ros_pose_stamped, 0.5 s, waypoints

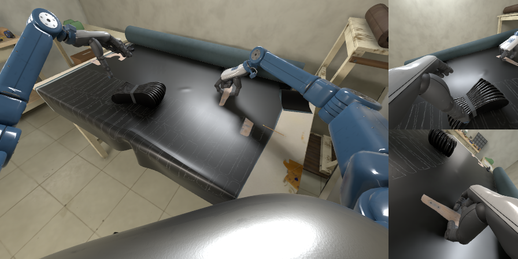R 866 -426 0, 0 1 -100, 61 79 0, 21, tips 24 39 155, 24 98 157, 9 64 89, -15 61 79, -31 60 72. L 965 139 221, -6 -40 -91, -80 57 -20, 136, tips 21 15 175, 30 -147 177, 5 -149 178, -17 -149 172, -40 -147 146. Camera 137 -22 588, 64 -17 -75, -26 -97 0
right_pose: {position: {x: 0.8659, y: -0.4263, z: -0.0003}, orientation: {x: -0.324, y: -0.946, z: -0.003, w: 0.002}}
right_gripper: {position: 0.0207}
right_thumb: {thumb_x: 0.0242, thumb_y: 0.0389, thumb_z: 0.1549}
right_index: {index_x: 0.0241, index_y: 0.0979, index_z: 0.1566}
right_middle: {middle_x: 0.0095, middle_y: 0.0639, middle_z: 0.0894}
right_ring: {ring_x: -0.0147, ring_y: 0.0606, ring_z: 0.0793}
right_little: {little_x: -0.0313, little_y: 0.0598, little_z: 0.0721}
left_pose: {position: {x: 0.9649, y: 0.1391, z: 0.2213}, orientation: {x: 0.432, y: -0.878, z: 0.169, w: 0.118}}
left_gripper: {position: 0.1363}
left_thumb: {thumb_x: 0.0214, thumb_y: 0.0154, thumb_z: 0.1753}
left_index: {index_x: 0.0300, index_y: -0.1470, index_z: 0.1775}
left_middle: {middle_x: 0.0053, middle_y: -0.1491, middle_z: 0.1780}
left_ring: {ring_x: -0.0174, ring_y: -0.1493, ring_z: 0.1723}
left_little: {little_x: -0.0400, little_y: -0.1471, little_z: 0.1458}

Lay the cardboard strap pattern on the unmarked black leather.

right_pose: {position: {x: 0.8660, y: -0.4264, z: -0.0007}, orientation: {x: -0.324, y: -0.946, z: -0.003, w: 0.001}}
right_gripper: {position: 0.0222}
right_thumb: {thumb_x: 0.0242, thumb_y: 0.0379, thumb_z: 0.1549}
right_index: {index_x: 0.0240, index_y: 0.0990, index_z: 0.1566}
right_middle: {middle_x: 0.0096, middle_y: 0.0634, middle_z: 0.0897}
right_ring: {ring_x: -0.0150, ring_y: 0.0610, ring_z: 0.0788}
right_little: {little_x: -0.0304, little_y: 0.0594, little_z: 0.0725}
left_pose: {position: {x: 0.9652, y: 0.1390, z: 0.2212}, orientation: {x: 0.432, y: -0.878, z: 0.170, w: 0.119}}
left_thumb: {thumb_x: 0.0214, thumb_y: 0.0156, thumb_z: 0.1756}
left_index: {index_x: 0.0301, index_y: -0.1486, index_z: 0.1772}
left_middle: {middle_x: 0.0054, middle_y: -0.1490, middle_z: 0.1780}
left_ring: {ring_x: -0.0173, ring_y: -0.1495, ring_z: 0.1722}
left_little: {little_x: -0.0400, little_y: -0.1465, little_z: 0.1457}
